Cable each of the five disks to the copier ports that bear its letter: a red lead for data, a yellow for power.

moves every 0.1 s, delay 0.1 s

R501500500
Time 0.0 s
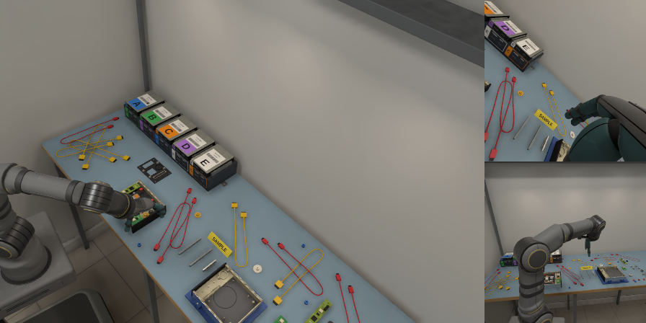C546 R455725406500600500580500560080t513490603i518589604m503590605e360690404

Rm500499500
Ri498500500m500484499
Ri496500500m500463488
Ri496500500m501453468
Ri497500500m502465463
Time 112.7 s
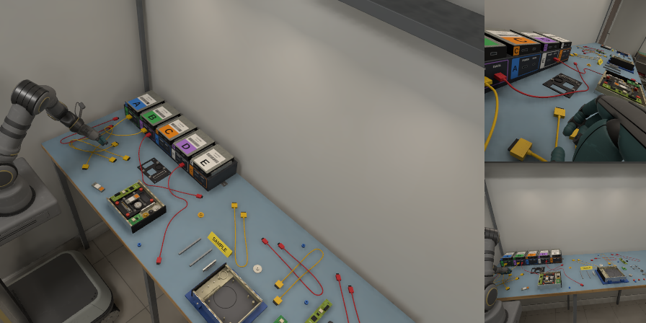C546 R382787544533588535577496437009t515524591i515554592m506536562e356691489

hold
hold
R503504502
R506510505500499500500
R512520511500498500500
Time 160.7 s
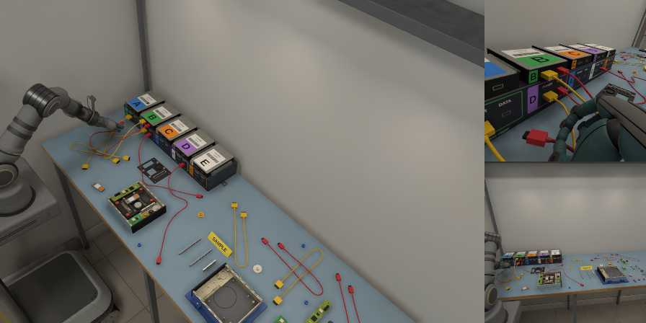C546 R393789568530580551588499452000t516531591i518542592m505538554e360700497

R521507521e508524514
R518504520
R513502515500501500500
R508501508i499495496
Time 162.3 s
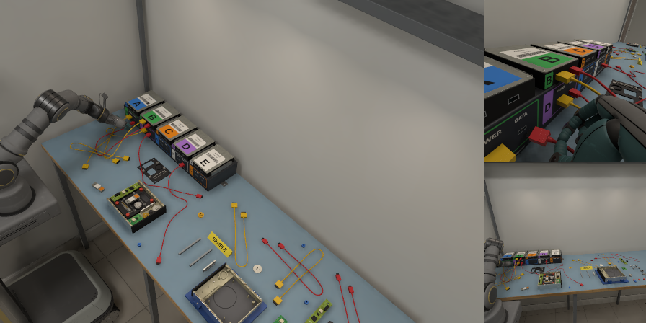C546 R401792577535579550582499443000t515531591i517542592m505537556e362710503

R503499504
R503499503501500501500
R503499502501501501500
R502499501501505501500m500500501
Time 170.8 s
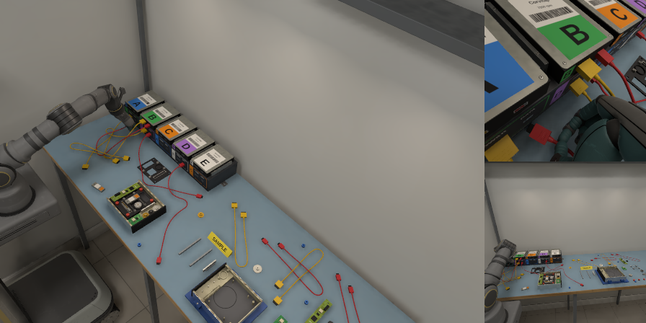C546 R400791577484590541579537451000t514531590i516542592m506537557e374715495

R498496502482499474500
R499497502486499478500
R499498501490499484500
R500498501494500490500
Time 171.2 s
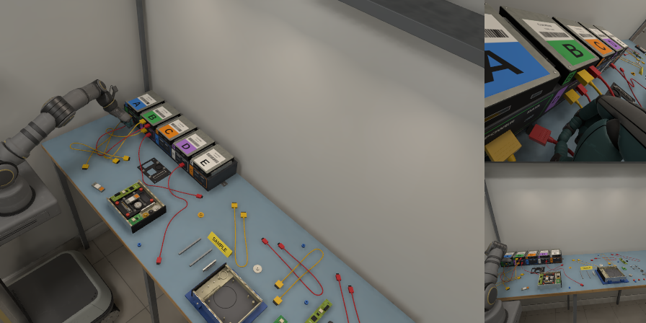C546 R400790577509597522585504448000t514531590i516542592m506537557e365717505

hold
hold
hold
hold
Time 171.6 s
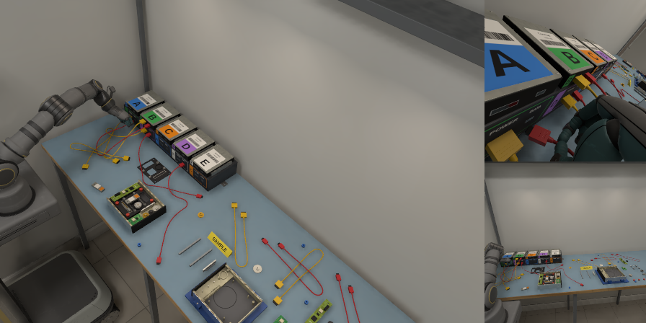C546 R400790577517597517585494448000t514531590i516542592m506537557e362718508

R500500499502501499500
R500500498505503498500
R500501497510505495500
R500501497513507493500
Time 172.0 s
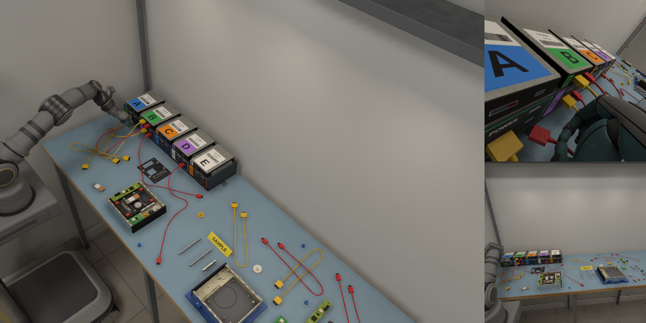C546 R400790577519596519584494447000t514531590i516542592m506537557e362718508

R500501498513507493500
R500500498511506494500
R500501499508504496500
hold
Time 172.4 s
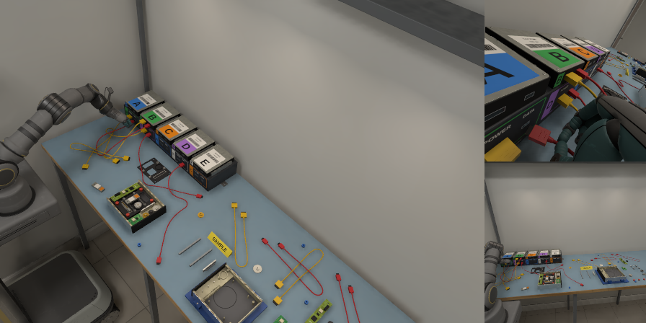C546 R400790577527592529580496440000t514531590i516542592m506537557e362716506

hold
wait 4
R501499500
R502499501
R503500501
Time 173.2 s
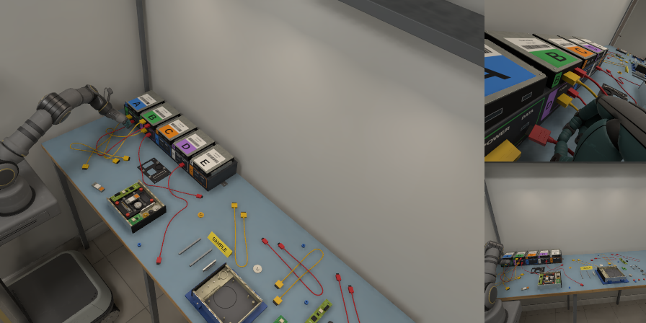C546 R400791577529590532579496439000t514531590i516542592m506537557e362715506

R503500502
R503500502
hold
R503500501
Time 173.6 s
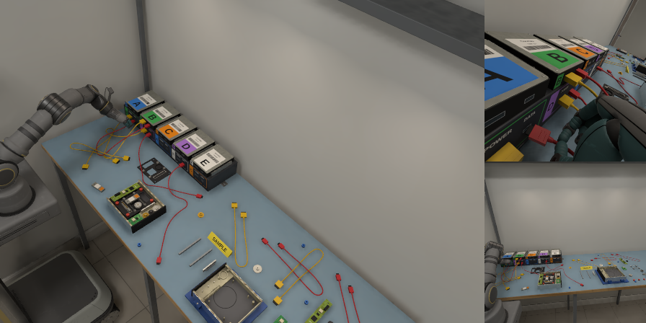C546 R401791578529590532579496439000t514531590i516542592m506537557e362716507

hold
hold
Rt501504499
Rm500500499
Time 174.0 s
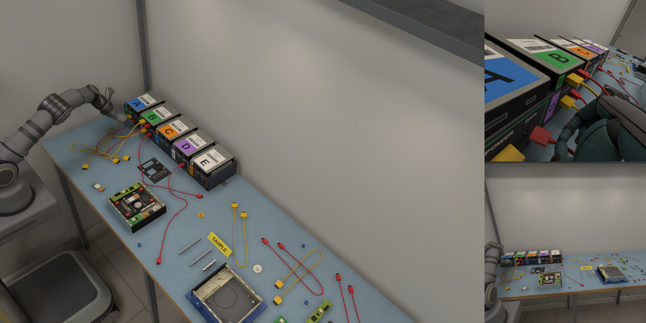C546 R402791578529590532579496439000t514531590i516542592m506537557e362716507

R501500500t501505498i501495497m500500498
Rt501506498
Rt501506497i501494496m500500498
Rm500500498
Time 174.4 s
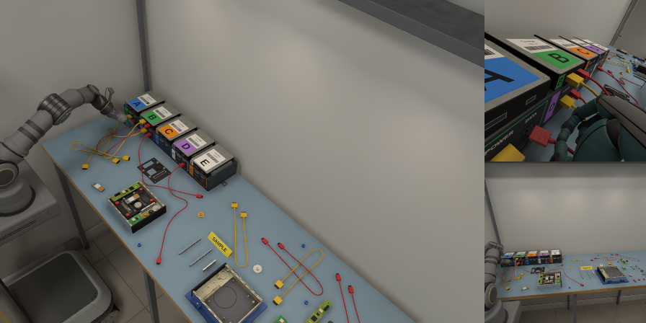C546 R402791578529590532579496439000t515531591i517542592m506537555e362716507

Rt501506497
Rm500501498
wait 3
R502500501500501500500
R502500501500503500500
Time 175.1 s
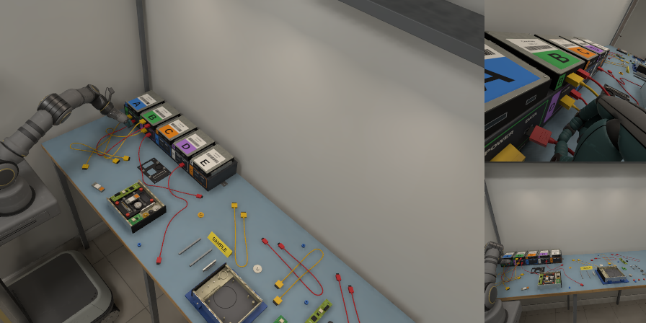C546 R402791578529590532579496439000t514531591i516542592m506538553e362716507

R503500502499505500500
R503500502499507500500
R503499502
R503499502500504500500
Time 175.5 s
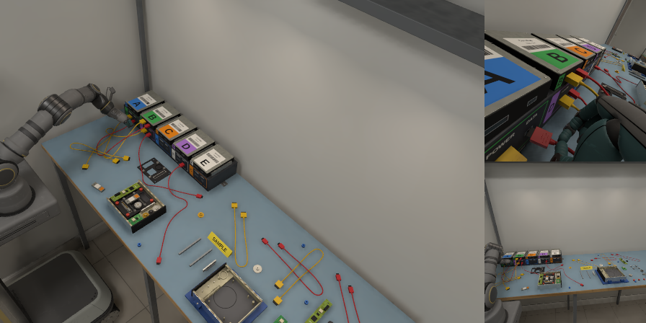C546 R402791578530591530576496436000t514531591i516542592m506538553e362718508

hold
hold
hold
R501500500
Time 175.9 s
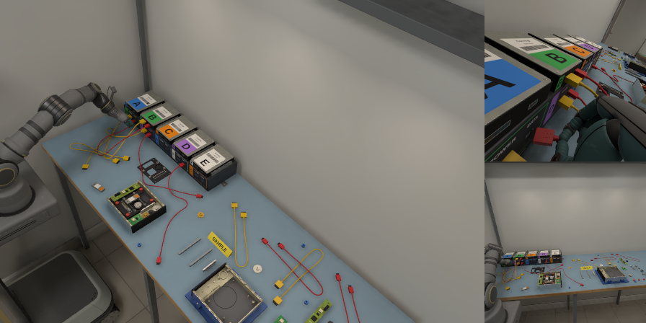C546 R402791579531591529575496434000t514532590i516542592m506538553e361719509

hold
hold
hold
R502500501
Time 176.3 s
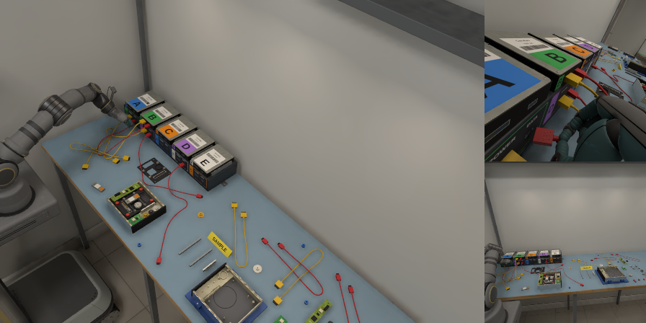C546 R402791578531591529575496434000t514532590i516542592m506538553e361719509

R502500502
R503500503
R503500503
hold
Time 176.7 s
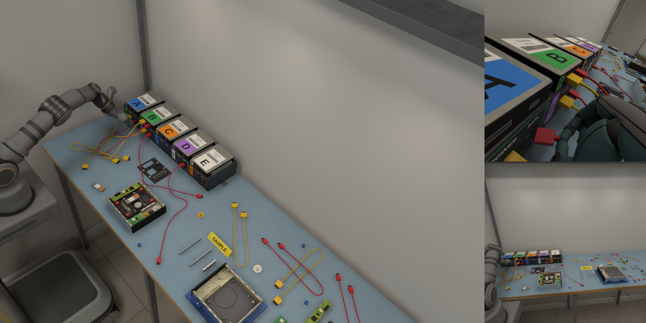C546 R403791579531591529575496434000t514532590i516542592m506538553e361720509

hold
R502500501
hold
hold
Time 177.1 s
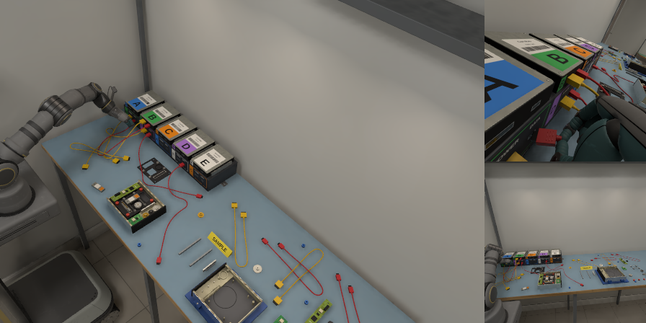C546 R403791579531591529575496434000t514532590i516542592m506538553e361720509

R502500502
R503500502
R503500503
R503500502
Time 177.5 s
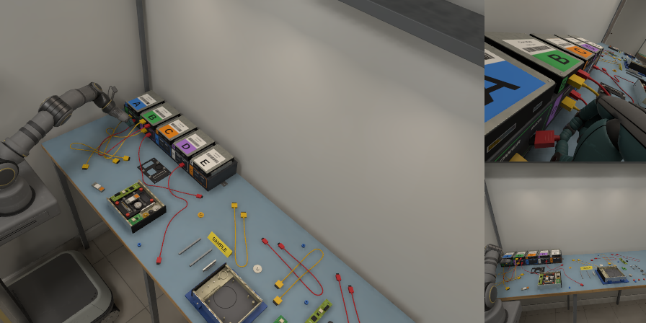C546 R403791580531591529575496434000t514532590i516542592m506538553e361721509

hold
hold
R502500502
hold
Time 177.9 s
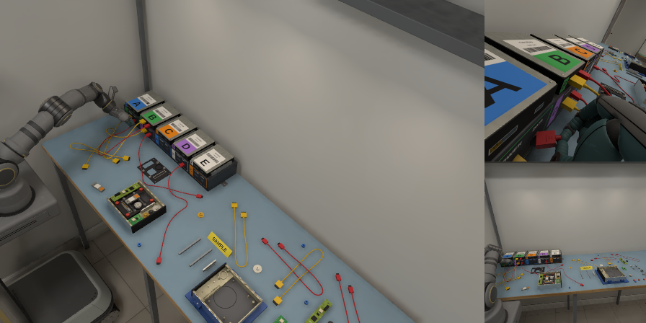C546 R404791580531591529575496434000t514532590i516542592m506538553e361721510

hold
hold
hold
hold
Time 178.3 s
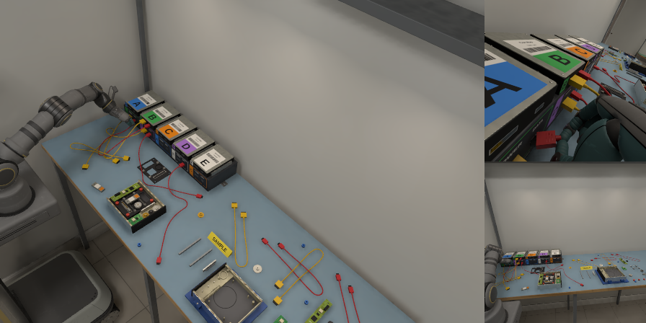C546 R404791580531591529575496434000t514532590i516542592m506538553e361721510

R502500501503500503500
R502500501506500506500
R502500501511500512500
R502500501515500515500
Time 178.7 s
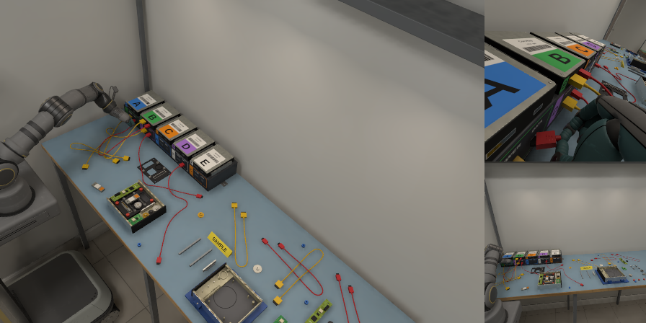C546 R404791580528591532575500434000t514532590i516542592m506538553e362720509

R503500500516500516500
R502500500514500514500
R502500501
R502500501505500506500
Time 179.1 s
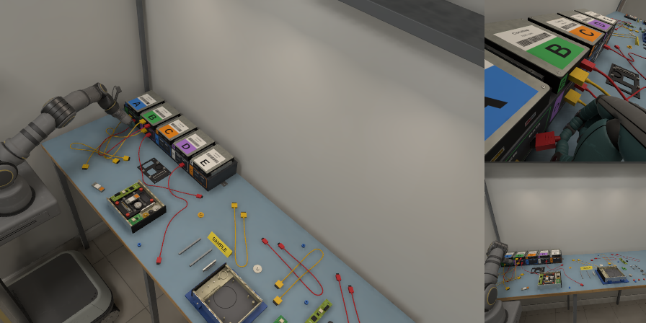C546 R404791580515588545573521435000t514532590i516542592m506538553e367716503

R501500502
hold
R501500502501500500500
hold
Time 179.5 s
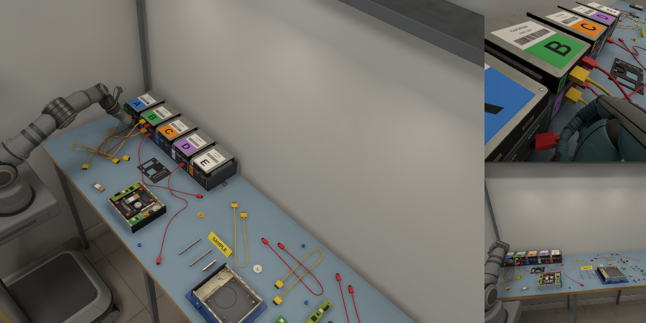C546 R404791580512587548573525436000t514532590i516542592m506538553e368715501

hold
hold
R500500500
R498500498t501505498
R497500497
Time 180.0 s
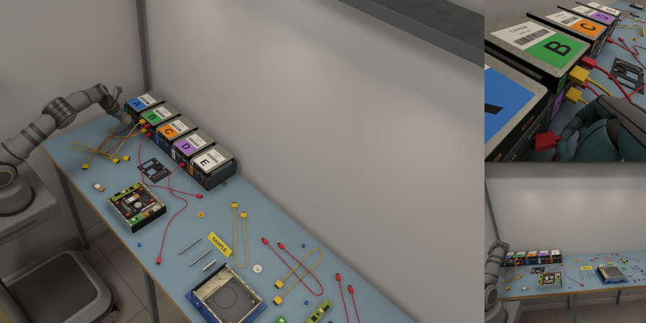C546 R404791580512587548573525436000t514532590i516542592m506538553e368715501

R496500496
R497499496
hold
Rt500504498i501495496
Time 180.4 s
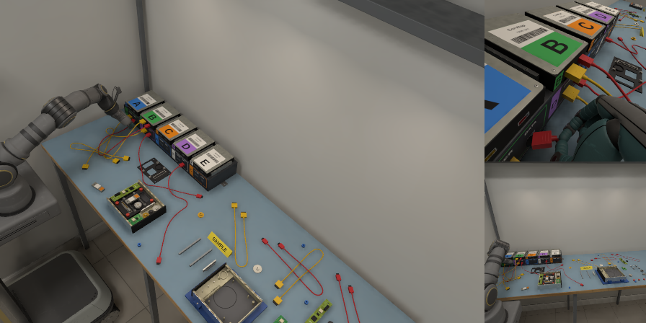C546 R402791579512587548573525436000t515532590i516542592m506538553e368714500

Rt500502499i501496498m500499501
Rm500499503
hold
Rm500500503
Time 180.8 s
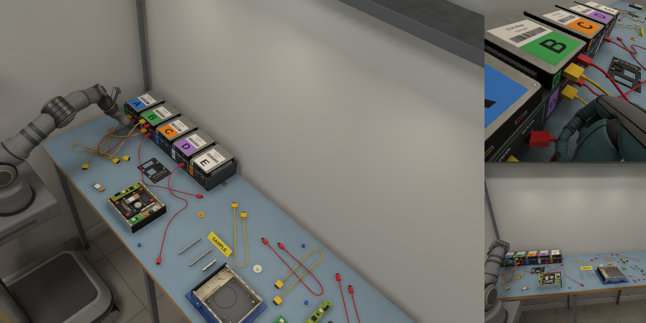C546 R402791579512587548573525436000t515532590i516542592m506537554e368713500

hold
R500500500501502502500
R499500500503504504500
R498501500507508508500
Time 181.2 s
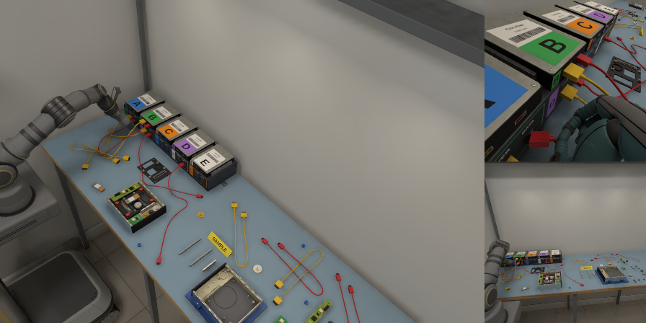C546 R402791579512587548572526436000t515532590i517542592m506537557e368713500

R496502500511512512500
R495503499515515515500
R494503499517517516500
R494503499518517515500
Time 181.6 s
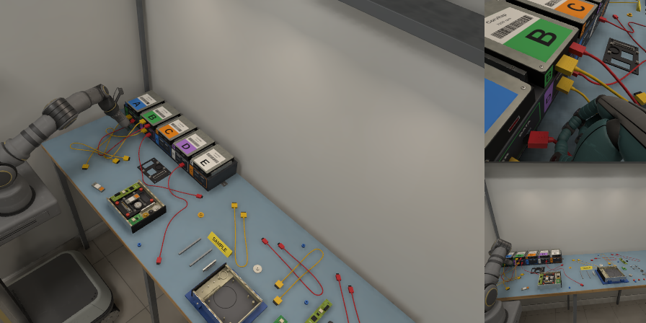C546 R401792579508582557560541432000t515532590i517541592m506537557e370713498

R494503499518517513500t500503499i500497498
R495502500516514510500
R497501500512511507500i501496497
R499501500508507504500t501504498i501498497m500500499
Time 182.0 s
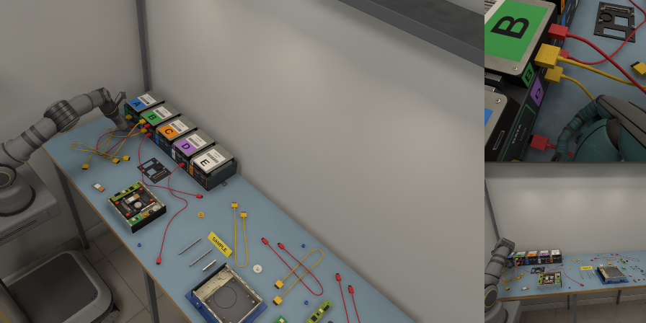C546 R399792579509572569542560432000t514532590i516541592m506537557e373712494

Rt501505498i500497497m500500498
hold
Rt501502499i500499499
Rm500500501
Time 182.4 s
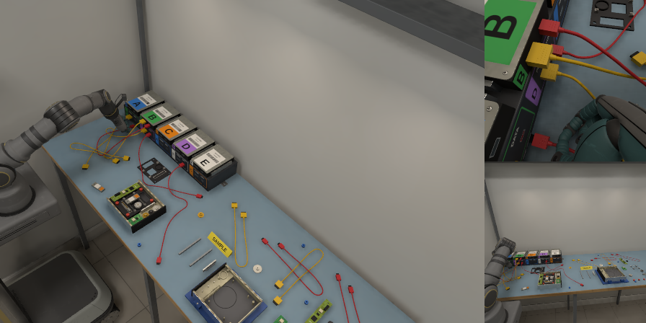C546 R399792580510568572538565434000t514533590i516541591m506537555e374711492

hold
Rt500501499i500499499
R500499499498499500500t500499500i499502500m500499502
R500498499497497499500t500494500i499508500m500499504
R499497499493494497500t500492501i498512500m500500505
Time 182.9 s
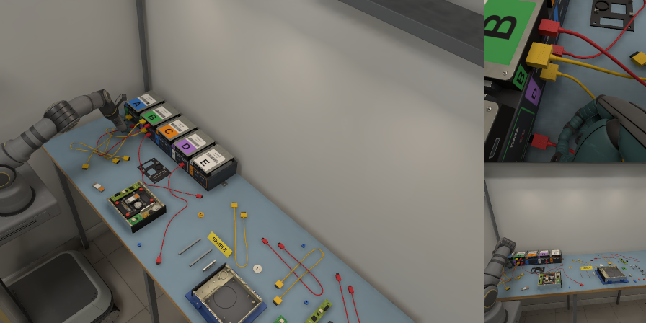C546 R399792579510569572538564433000t514532590i516543591m506537557e374711492

R499496499490492495500m500500505
R498495499487489492500
R498494498485487490500
R497494498484486488500
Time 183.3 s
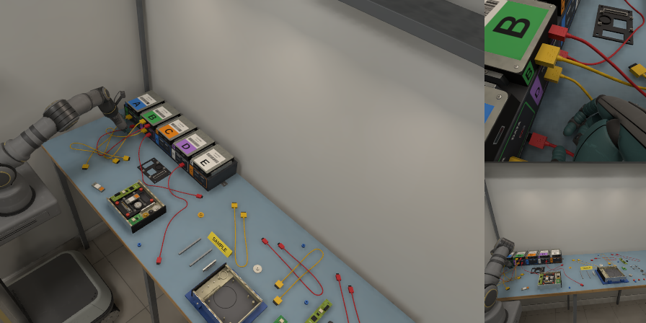C546 R398792579508575565547555431008t514525591i515554591m506536562e373711494

R497493498484485487500
R497493498484486486500
R497493497485486485500
R497494497486486484500
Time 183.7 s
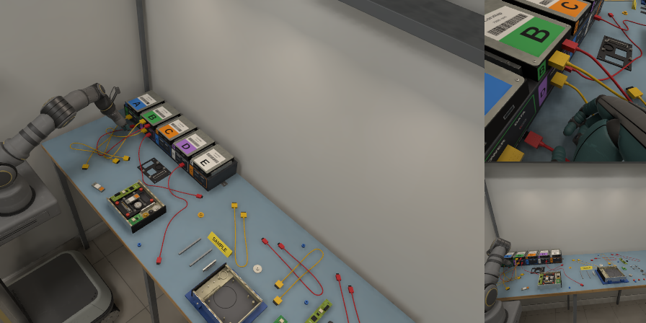C546 R397790578510584553563536432008t514525591i515555591m506536563e369711497

R496494497488486484500
R496494497489486483500
R496494497490487483500
R496495497491488483500
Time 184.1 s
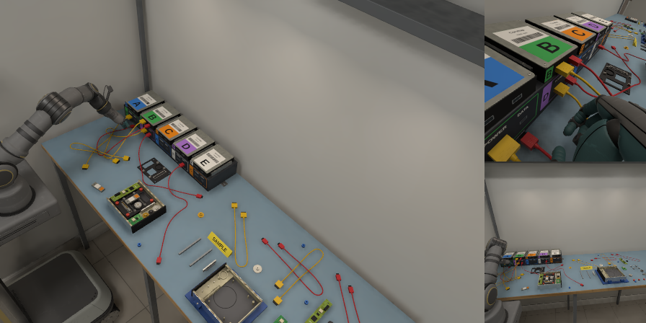C546 R396789577517588544577515438008t514525591i515555591m506536563e366710500

R497495497493489485500
R497496498495492488500
R498498498497494491500
hold
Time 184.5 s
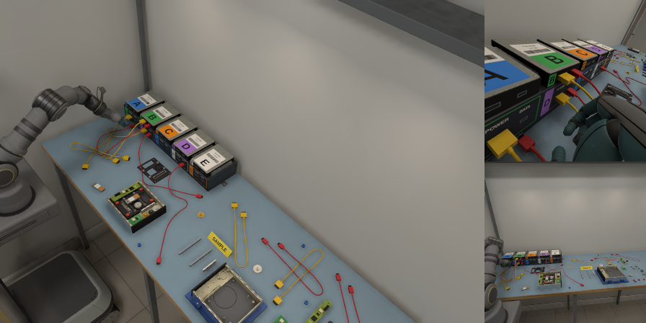C546 R396787576526588540585499447008t514525591i515555591m506536563e362708502

hold
R501499499
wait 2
R503504502499500501500t500504500i500496501
R506510506498500502500
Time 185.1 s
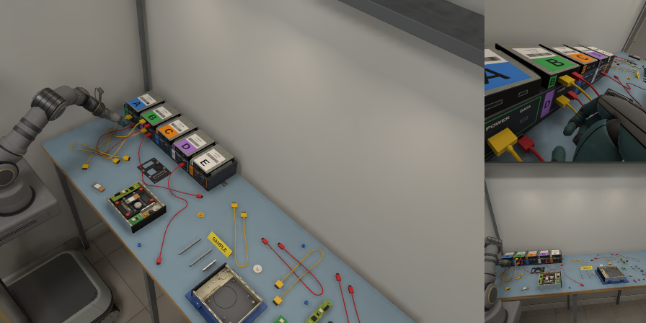C546 R395787576528587539586495449008t514525591i515555591m506536563e361708502

R510519512495500503500t500501500i500499500
R513527516494500504500t501503498i501498498m500500499
R512529515494500504500t500499500i500498500m499500500
R510527511t500498500i500498500
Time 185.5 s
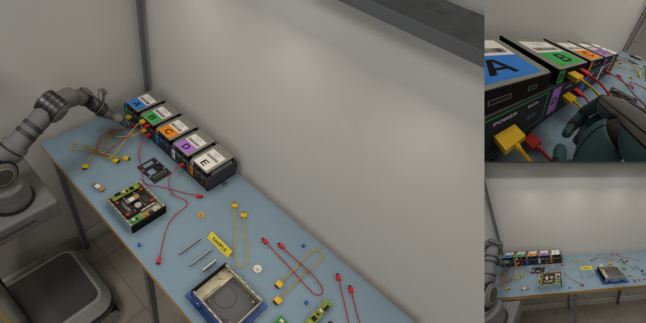C546 R397791579526589536586495449003t514528590i515552591m506536562e362713505

R506520506498500502500t500501499i500496499m500500499
R503514502t500500499i500499500m500501500
Rt500503499i500497499m500500499
R500505500t500501501i500499501m500500501
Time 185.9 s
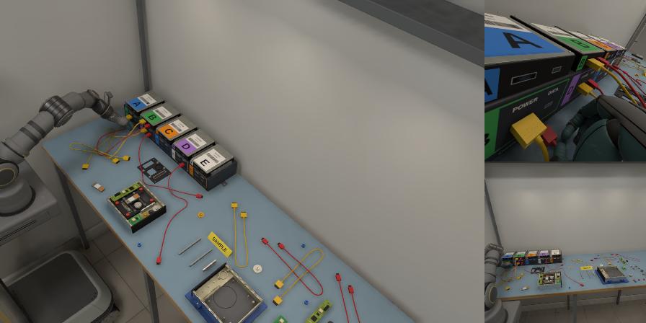C546 R400798582524591533586496449001t515528589i515548591m505536562e362720509

Rt500504501i501496500
R500501501i501496500
Rt500503501i501495500
R501499500t500503501i500496500
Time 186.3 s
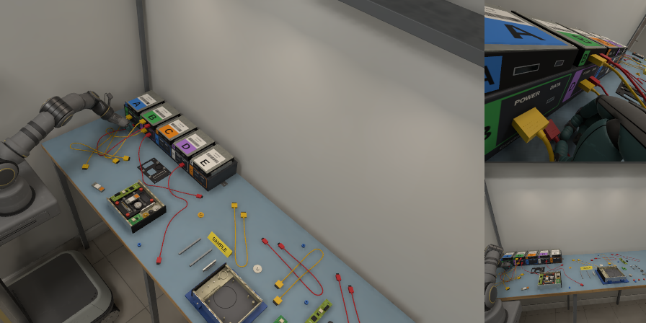C546 R399800582524591533586496449000t515531590i516545592m505536562e362721509

R501497499t500503500i500496499
R500494498t500499500i500497499
R498488496t501503498i501496497m500500499
R497482495t501506497i501494496m500500497
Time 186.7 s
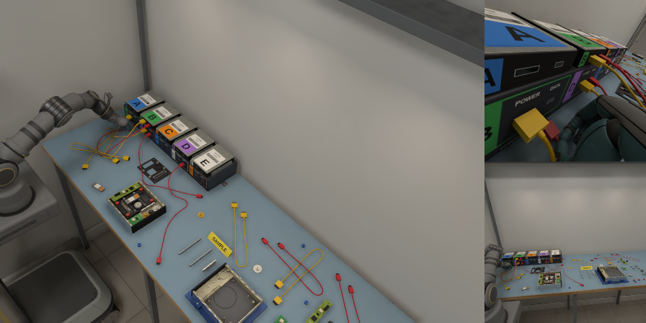C546 R399799582524591533586496449000t514532591i516542592m505536562e362721509

R496481494t501508496i501493495
R497483495t501508496m500500497
R498489496i500494496m500500497
hold
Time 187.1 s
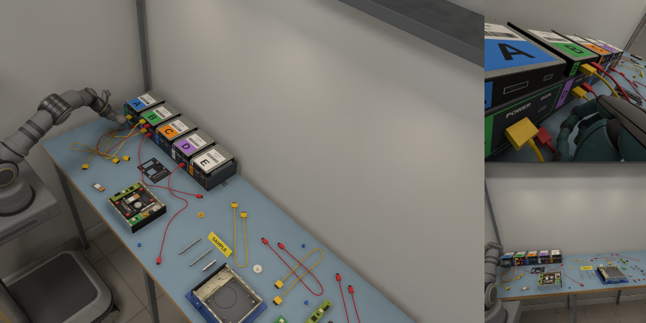C546 R398794580524591533586496449000t514533590i518541591m505536559e362716507

Rm500500497
Rt502506497i501496497
Rt501501499i500499499m500500497
Rm500501498
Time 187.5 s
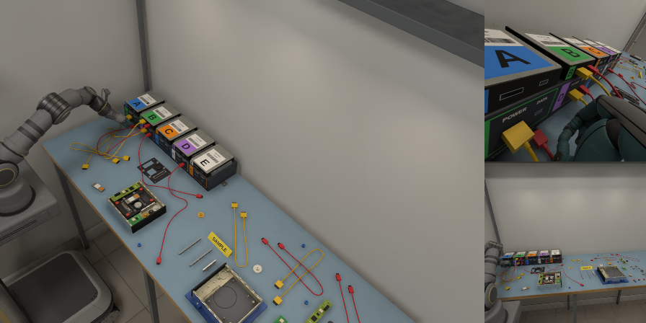C546 R398793580524591533586496449000t514533590i516541591m505537556e362715506

Ri500499499m500501500
R501501500m500500502
R501504501501499499500
R502508502502499498500
R503512503504499497500m500500501
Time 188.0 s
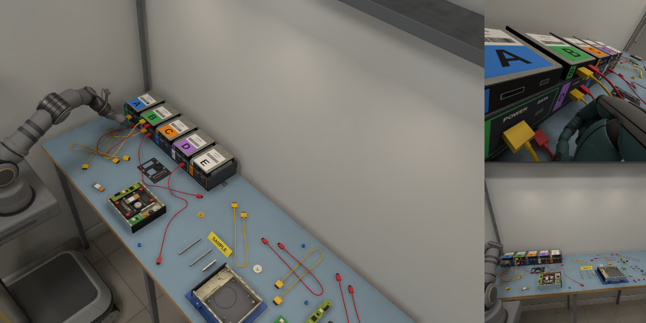C546 R398794580524591534586496449000t514533590i516542591m505537556e362716507

R504515503505500497500
R504516503505500497500
R504513503504500497500
R503510502503500498500
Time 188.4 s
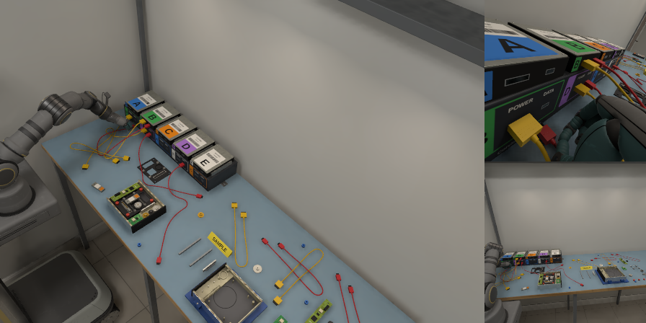C546 R399798581527589537586495449000t514533590i516542591m505537557e362718508

Rt501504498i501496498
Rt502507497i502493496m500500499
R501501500t502507497m500500498
Rt502508497i502492496
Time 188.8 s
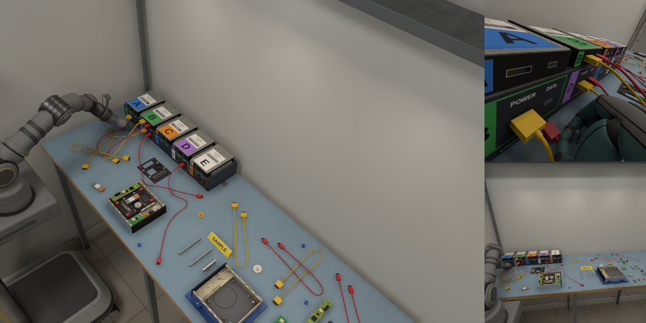C546 R400799582528588539586495449000t514533590i516542591m505537556e362719508

Rm500500498
Rm500501498
hold
R501500500t502508496
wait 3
Ri502493495
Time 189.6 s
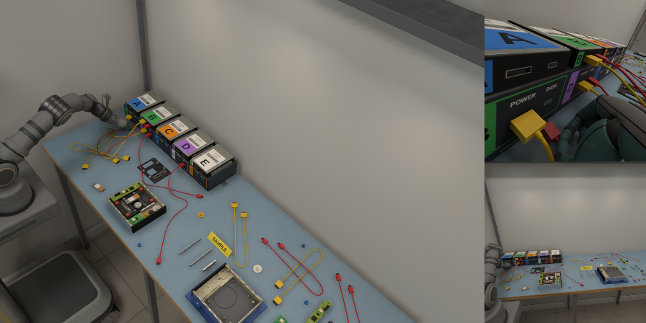C546 R400799582528588539586495449000t514533590i516541591m505538553e362719508

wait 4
Rt502504498i501497497
R501501500t500492502i499511501m500500502
Rt499479503i497525502m500500505
Rt499476503i497528502m500500507
Rt499478501i497522500
Rt498482498m500499504
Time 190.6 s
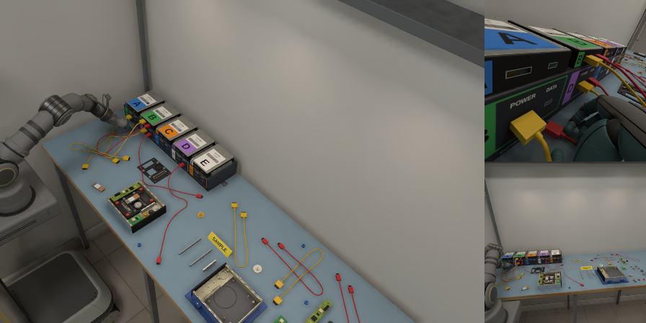C546 R400799582528588539586495449018t514519592i514562594m506538558e362719508

Rt498485498i500503500m500499503
Ri500499500
hold
hold
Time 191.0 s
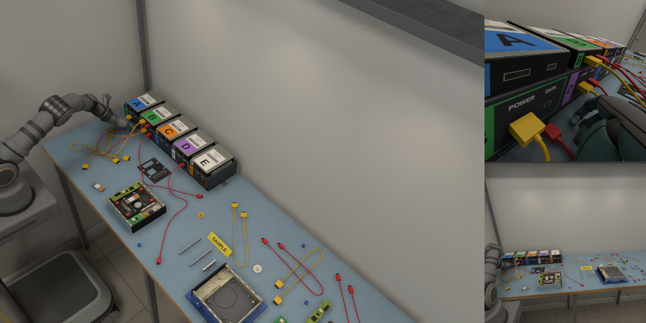C546 R400799582528588539586496449038t514504592i513572593m505537562e362719508

hold
Rt498497498
Rt498498499
R498501500t498499499
Rt498500499
hold
Rt499500498
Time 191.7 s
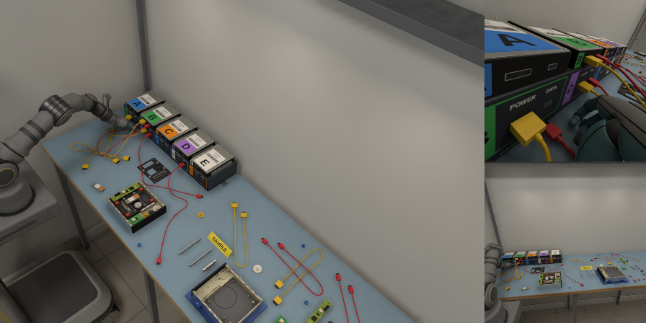C546 R400799582528588539586496449037t514504592i513571593m505537562e362719508

Rt499501498
R500500500t499501499
Rt500501499
R500499500t500501499
R500498499t501501499
R500492499t502501499
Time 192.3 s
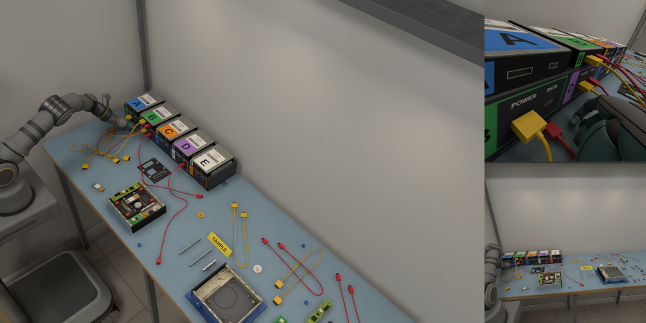C546 R400799582528588539586496449035t514507591i513571593m505537562e362719508

R500485499i500499499
R500479498t500507499i501493499
R498476496t499513499i501488499
R496477492i501489499
